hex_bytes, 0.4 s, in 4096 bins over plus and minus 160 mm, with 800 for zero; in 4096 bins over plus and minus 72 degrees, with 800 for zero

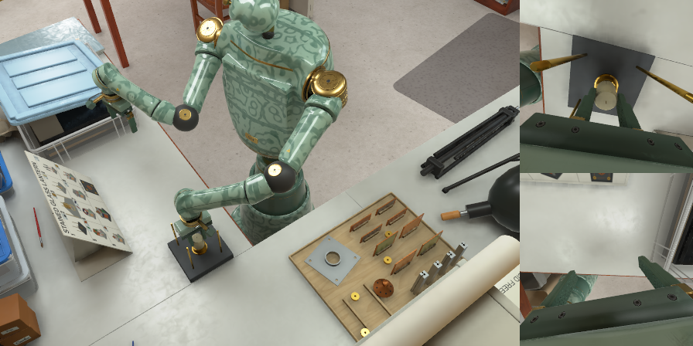R -530 1101 1162, 0 100 0, -77 0 64, 110. L -241 1262 756, 0 100 0, -83 0 -56, 37. Base. Camera 2142, -2 77 64, 100 2 0

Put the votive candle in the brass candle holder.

8008008008008008000008097FF87E800800800C1F800800800
